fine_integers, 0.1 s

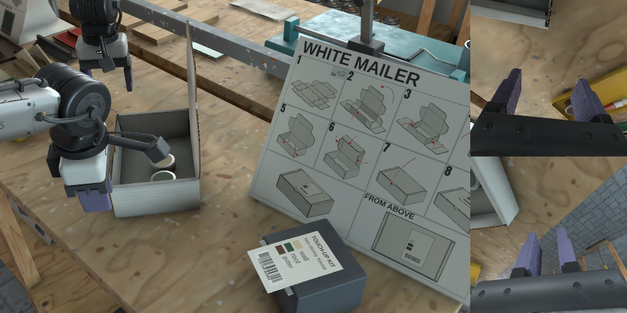R 391 -262 133, -2 8 -100, 27 -96 -9, 24. L 278 99 107, 0 0 -100, -97 -26 0, 71. Base. Camera 660 -738 604, -11 78 -62, 99 13 0
39141,-26220,13278,-30266,-4258,168,2429,27846,9939,10694,-24946,19077,-57,7052,0,0,0

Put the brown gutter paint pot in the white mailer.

39146,-26213,13274,-30275,-4259,167,2429,23427,14391,10494,-24950,19079,36,7052,13,-10,-1
